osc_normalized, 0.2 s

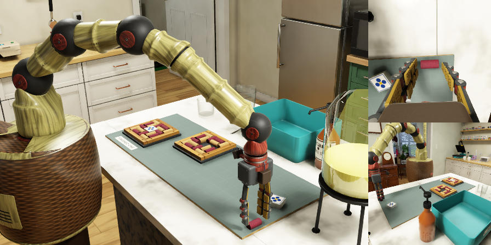R 139 -745 51, 0 0 -100, -91 41 0, 56. Base. Camera -879 -1191 832, 76 51 -40, 54 -84 -5

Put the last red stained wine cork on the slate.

[0.000, -0.004, -0.037, 0.005, 0.003, 0.014, 0.39, 0.000, 0.000, 0.000]
